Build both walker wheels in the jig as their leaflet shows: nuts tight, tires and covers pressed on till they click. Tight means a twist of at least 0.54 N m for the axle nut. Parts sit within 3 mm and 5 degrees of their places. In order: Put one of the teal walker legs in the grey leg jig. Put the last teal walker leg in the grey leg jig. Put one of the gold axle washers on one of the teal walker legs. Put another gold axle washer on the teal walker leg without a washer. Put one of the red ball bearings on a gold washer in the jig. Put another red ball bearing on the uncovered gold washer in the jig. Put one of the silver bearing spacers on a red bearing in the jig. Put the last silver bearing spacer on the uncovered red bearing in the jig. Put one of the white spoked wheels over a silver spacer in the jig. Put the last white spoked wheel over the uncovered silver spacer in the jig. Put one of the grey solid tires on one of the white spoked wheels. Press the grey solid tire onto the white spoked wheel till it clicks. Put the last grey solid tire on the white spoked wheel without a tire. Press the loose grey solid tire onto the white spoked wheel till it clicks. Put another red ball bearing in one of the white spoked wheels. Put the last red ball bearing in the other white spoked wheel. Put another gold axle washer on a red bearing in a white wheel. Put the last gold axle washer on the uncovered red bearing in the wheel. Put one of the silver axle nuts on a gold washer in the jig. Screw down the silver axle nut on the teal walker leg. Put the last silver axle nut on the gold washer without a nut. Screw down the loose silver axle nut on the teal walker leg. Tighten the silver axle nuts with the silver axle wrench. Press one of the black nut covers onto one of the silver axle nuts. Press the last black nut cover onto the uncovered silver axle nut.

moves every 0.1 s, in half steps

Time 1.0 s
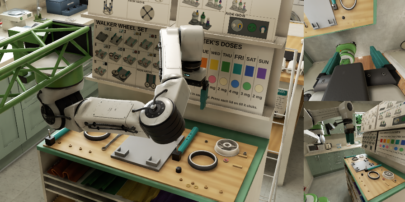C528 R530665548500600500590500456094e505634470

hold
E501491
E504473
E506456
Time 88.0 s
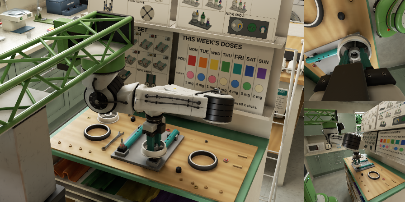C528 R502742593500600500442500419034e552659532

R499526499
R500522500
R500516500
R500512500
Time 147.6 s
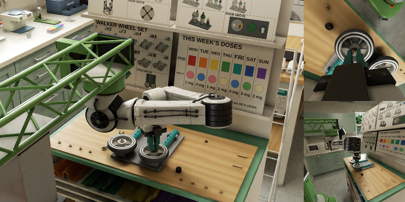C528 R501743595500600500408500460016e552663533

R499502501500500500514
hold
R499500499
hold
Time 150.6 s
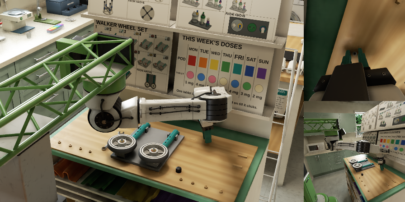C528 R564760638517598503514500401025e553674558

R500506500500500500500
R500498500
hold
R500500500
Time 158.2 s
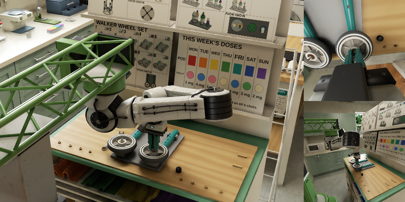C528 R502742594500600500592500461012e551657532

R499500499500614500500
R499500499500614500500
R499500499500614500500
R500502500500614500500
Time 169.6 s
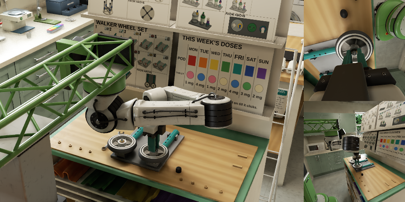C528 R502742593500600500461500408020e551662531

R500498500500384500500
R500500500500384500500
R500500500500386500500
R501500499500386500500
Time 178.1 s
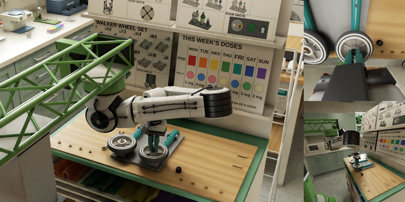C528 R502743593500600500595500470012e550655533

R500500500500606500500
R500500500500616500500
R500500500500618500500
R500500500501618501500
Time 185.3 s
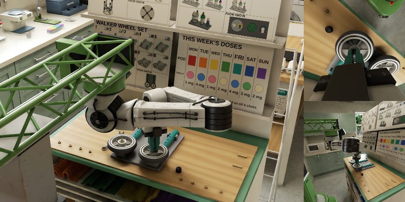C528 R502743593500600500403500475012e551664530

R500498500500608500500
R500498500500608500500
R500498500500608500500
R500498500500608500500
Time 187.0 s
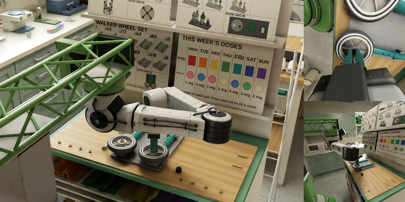C528 R502743593500600499503501600012e551675528

hold
hold
hold
hold
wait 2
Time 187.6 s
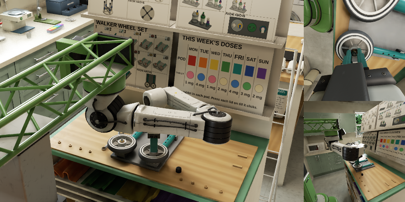C528 R502743593500600500504500600020e551675528

R497474503500496500500
R494450508501488499505
R485450525503466494500
R477466542503442492500
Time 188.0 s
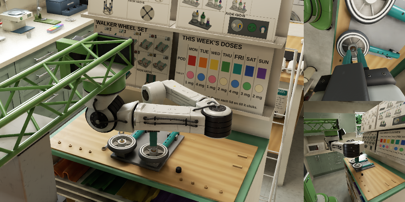C528 R501736595501600501497499600020e552669532

R471488553502430490500
R471504556502426487500
R471514556502426487500
R469514555499426487500
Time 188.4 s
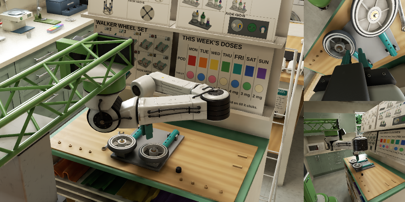C528 R494735607509599505442501582025e553666553

R471514556497426486500
R471514559496426484500
R472516560496428484500
R472514560493428484500e473498590
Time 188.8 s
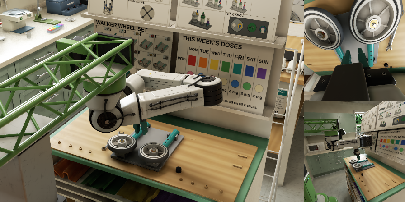C528 R489738618515599508412510546025e549664575

R475514563492428483500e467498587
R476514567492428483500e463490583
R476514570490428481500
R477514572488428481500
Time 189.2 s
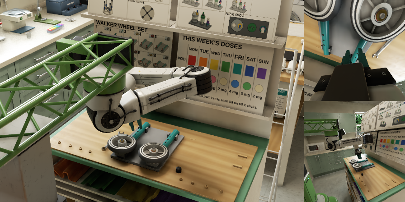C528 R484741632522597512403523494025e541663593

R477514575488428481500
R480512575486430480500
R480512575485430479500
R480514577485430479500
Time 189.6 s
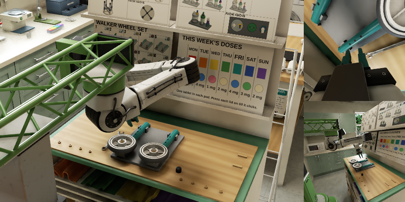C528 R478745650530594516428533439025e531660608

R482514579482430478500
R482512582481430477500
R483512583479432476500
R483514583479432476500
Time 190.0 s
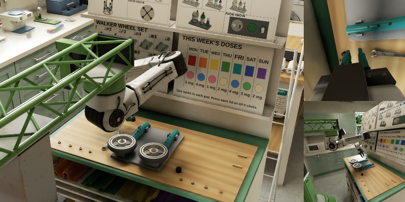C528 R475748667537591520473531409025e519659620

R483514583478432474500
R484512585476434473500
R484512582475436474500
R486512578476440476500
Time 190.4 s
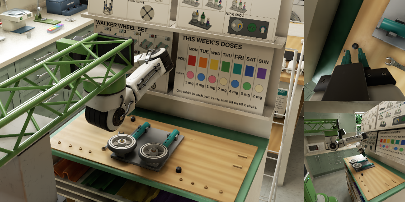C528 R471751685543587523524514404025e505661629

R489510561482452481500
R494506542486468486500
R497502523493484493500
hold
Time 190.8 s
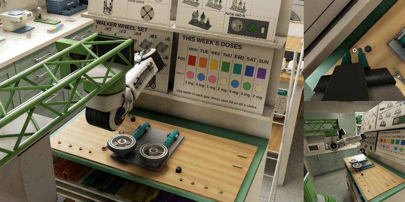C528 R470753695546585525548500412025e498663633

hold
hold
R510518504
R518536507
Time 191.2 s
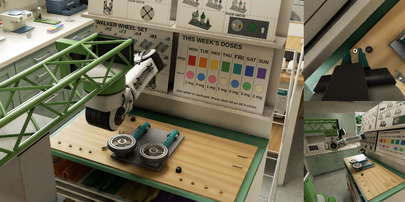C528 R471755696546585526548500412025e498664633

R522540509
R517530509500500500475
R510518504
hold
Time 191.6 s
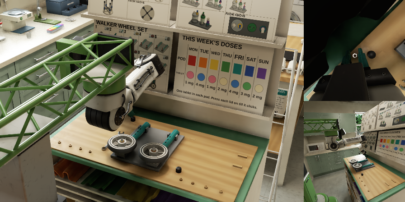C528 R474761697546585525548500412025e498668633

hold
hold
hold
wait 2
R489478488
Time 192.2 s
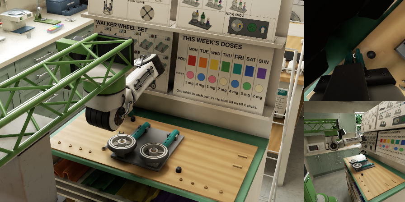C528 R474761697546585526548500412012e498668633

R481458471500504500500
R481452435500514503500
R489462399499522504500
R497466378497528503500
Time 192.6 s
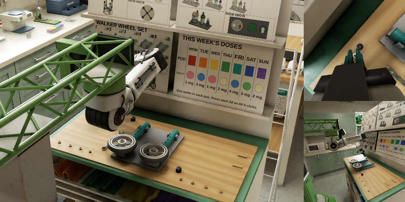C528 R471752684547586522541501409012e502660631

R500468373497530503500
R501470371499532501500
R500470370499532501500e529482478
R500470370497532500500
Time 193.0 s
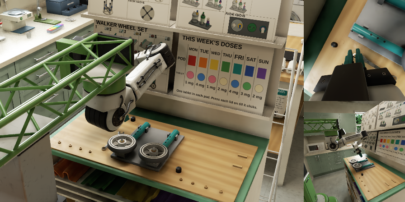C528 R470746657549586511520501402012e509654626

R500470370497532500500
R500472370499532499500
R500472370499530499500
R501470374499530496500
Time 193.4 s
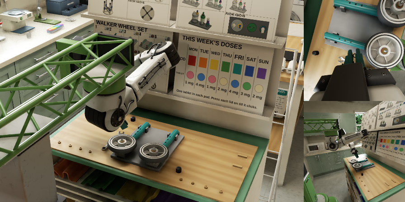C528 R470740634551586501501501400012e513651622

R501472383499528496500
R499478409499522496500
R498486438497516497500
R499492467
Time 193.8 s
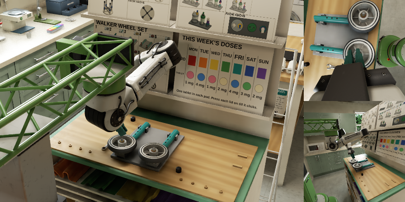C528 R471735612552585492484501401012e514649621

hold
hold
hold
R499506499
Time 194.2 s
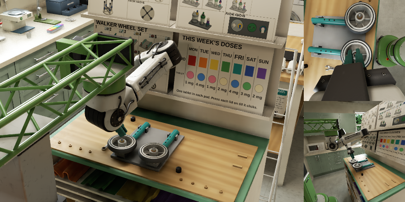C528 R471735609552585490481500402012e514649621

R499510499
R497512500
R499512501
R500512500
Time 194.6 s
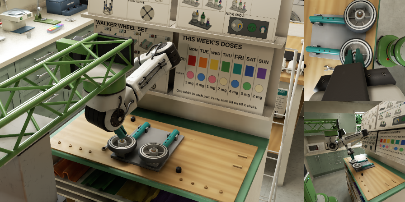C528 R470738609552585490481500402012e513651622

R501508499
R500506500
R500506500
hold
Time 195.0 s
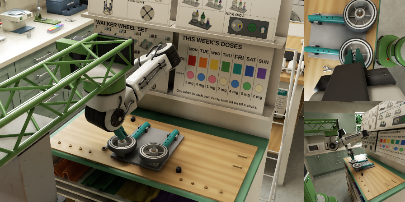C528 R470739609552585490481500402012e513653622

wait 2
R499502499
R499506499500500500514
R500504500500500500508
hold
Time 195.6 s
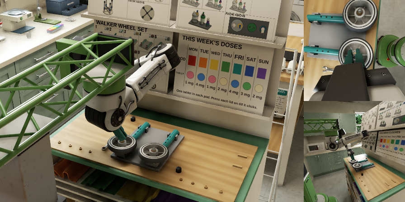C528 R470740609552585490481500402012e513653623

hold
hold
hold
hold
hold
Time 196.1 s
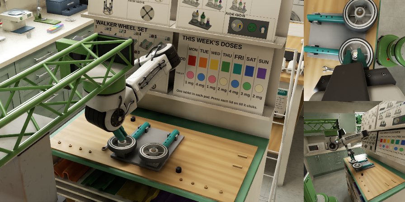C528 R470740609552585490481500402020e513653623

R497506500507500530500
R492510500512500561500e620484388
R492508500510486571500
R490504501507464568500
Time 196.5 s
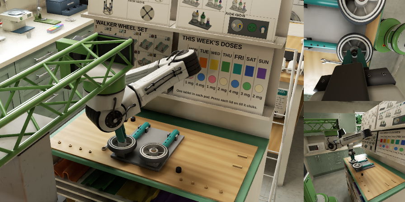C528 R469742609516599497489499401020e532652604

R494502503503434550500
R499500501500406523500
R496500501500392506500
R499500499499388501500
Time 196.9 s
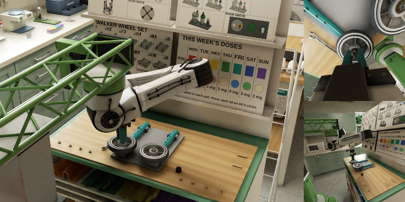C528 R468742610500600501554501416020e542654588

R501500499500388500500
R500500500500388500500
R500498500500386500500
R500498500499386499500
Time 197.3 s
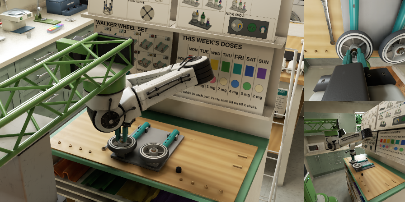C528 R468742610500600501598500483020e542652588

R500500500499400499500
R500500500500418500480
R500500500500448500500
R500498500500478500500
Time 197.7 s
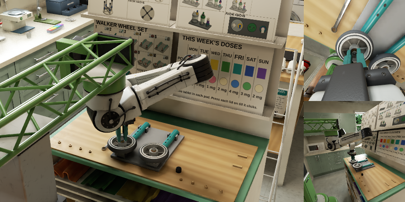C528 R468742610500600500595500533013e541650589

hold
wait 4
R500500500
R500500500500504500500
R500500500500526500500
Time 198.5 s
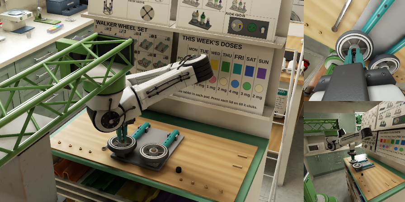C528 R468742610500600500595500532012e541650589

R500500500500556500500
R500500500500586500500
R500500500500608500500
R500500500500618500500
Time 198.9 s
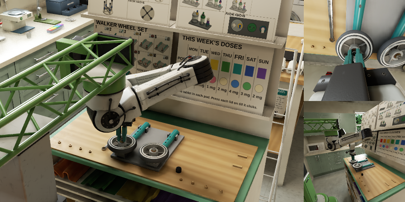C528 R468742610500600500597500475012e542652589

R500500500500620500500
R500500500500620500500
R500500500500622500500
R500500500500622500500
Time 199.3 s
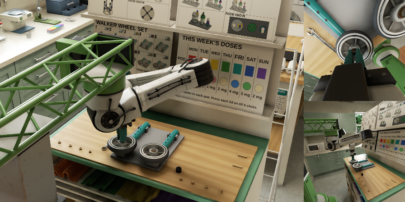C528 R468742610500600500542500409012e542654588

R500500500501622499500
R500500500501620499500
R500500500501620501500
R500500500501620501500
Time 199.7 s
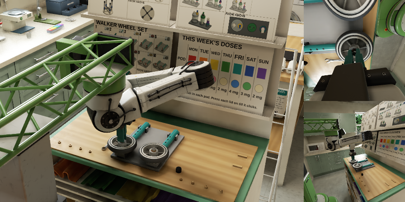C528 R468742610500600500457500410012e543657588

R500500500500622500500
R500500500500622500500
R500500500500620500500
R500500500500620500500
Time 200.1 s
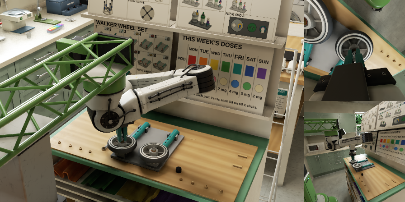C528 R468742610500600500403500476012e544660587

R500500500500622500500
R500500500501622499500
R500500500500620500500
R500500500500620500500
